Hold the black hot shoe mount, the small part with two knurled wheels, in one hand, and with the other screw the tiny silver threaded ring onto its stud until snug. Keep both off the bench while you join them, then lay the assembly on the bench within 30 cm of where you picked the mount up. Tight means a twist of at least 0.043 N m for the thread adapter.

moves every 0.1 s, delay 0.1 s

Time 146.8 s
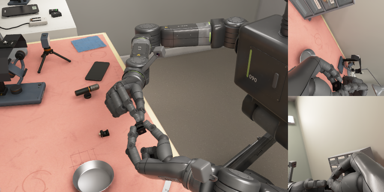C536 R497598361534530411430444455000t523542623i521551625m507545563r490543557l478542551e505608492 L500600354466477591584449518014t516469624i524441626m506439624r490457556l478458551e612623314

Lt502476491
R501499501500500500500t495503499i501493498m500500503r500499502l500499502
Rt495503499r500499502
Rm500500502l500499502
hold
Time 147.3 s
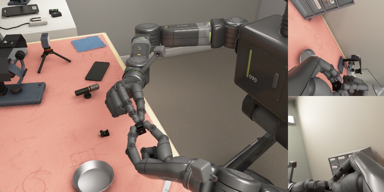C536 R497598361534530411430444455000t521542623i517552626m507544568r490541560l478540555e505607492 L500600354466478591584449518014t515469624i524441626m506439624r490457556l478458551e612623314

Rr500500501
Rt495500500i500498499m500499502r500500502l501500501
Rt495492501i499507500m500499504l501500502
Rt494487501i498513500m500500505r500500502l500500503
Rt495486501i498515500r500500502l500500502
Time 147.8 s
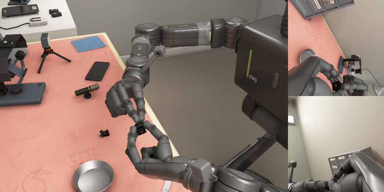C536 R497598361534530411430444455000t519537624i516556625m507543573r490541563l479539558e505607492 L500600354466478591584449519014t514469624i524441626m506439625r490457556l478458551e612623314

Rt495488500i499509500r500500502l500500502
Rt498496500
Rr500499501
Rt501502500r500499501
Rt501502500
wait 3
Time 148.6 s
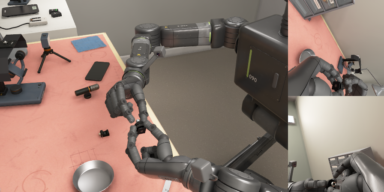C536 R497598361534530411430444455011t515528624i515565625m507544574r490540566l478539559e505608491 L500600354466477591584449518014t514469624i524441626m506439625r490457556l478458551e612623314

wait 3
R500500502498498505500
R500502503496496511500t500506499i500494499m500500499l501500499
R500502503494495516500t500502500i500498500m499500500l501500500
R500500502492494519500t500504499i500497499
R501499501490491525500t501510497i502490497m500500498r500500498l500500498
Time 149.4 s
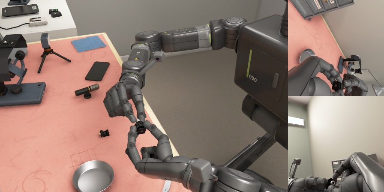C536 R497598361534530411443431455006t515532624i515562625m506544574r490540566l479539559e505614491 L500600354466477591584449518014t514469624i524441626m506439625r490457556l478458551e612623314

R501499501488489531500t500501500i500499500m500499500r500500501l500499500
R500499501487489533500t501506499i501494499m500500498r500500499l500500499
R500499502487489533500t501509497i501492497m500500497r500500497l500500498
R501499502489490529500t499496501i499504501m500500501r500500501l500500501
R502499502491492523500t499494502i499507502m500500502
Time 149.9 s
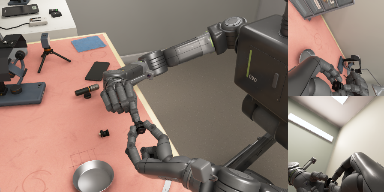C536 R497599361534530411499405468000t516536623i516557624m506544571r490540563l479539557e511630477 L500600354466477591584449518014t514469624i524441626m506439625r490457556l478458551e612623314

R502498501495495513500t499492502i499508502r500500502l500500502
R501498501498498505500t499497501i499504501m500500501r500500501
R501498502i500501500
Rt500501500i500499500
hold
